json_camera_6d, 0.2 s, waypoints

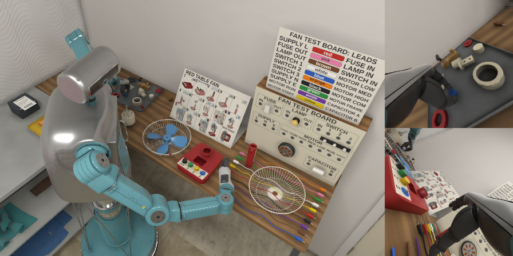R 163 213 1467, 29 4 96, -9 -99 7, 96, tips 15 -12 123, 21 106 124, 4 106 125. L -416 -213 1957, -2 70 71, -43 64 -64, 6, tips 15 -33 124, 16 -65 125, 7 -44 66. Base. Camera 1281, 2 -70 -71
{"right": {"position": [0.163, 0.213, 1.467], "rotation": [-0.954, 0.109, 0.279, -0.093, -0.993, 0.070], "gripper": 0.096, "thumb": [0.015, -0.012, 0.123], "index": [0.021, 0.106, 0.124], "middle": [0.004, 0.106, 0.125]}, "left": {"position": [-0.416, -0.213, 1.957], "rotation": [0.902, 0.321, -0.287, -0.430, 0.636, -0.641], "gripper": 0.006, "thumb": [0.015, -0.033, 0.124], "index": [0.016, -0.065, 0.125], "middle": [0.007, -0.044, 0.066]}, "base": [0.000, 0.000, 0.000]}

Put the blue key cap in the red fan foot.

{"right": {"position": [0.163, 0.213, 1.467], "rotation": [-0.954, 0.109, 0.280, -0.093, -0.993, 0.070], "gripper": 0.096, "thumb": [0.015, -0.012, 0.123], "index": [0.021, 0.106, 0.124], "middle": [0.004, 0.106, 0.125]}, "left": {"position": [-0.416, -0.227, 1.942], "rotation": [0.900, 0.334, -0.282, -0.435, 0.626, -0.647], "gripper": 0.000, "thumb": [0.016, -0.044, 0.121], "index": [0.017, -0.054, 0.122], "middle": [0.007, -0.045, 0.063]}, "base": [0.000, 0.001, 0.000]}
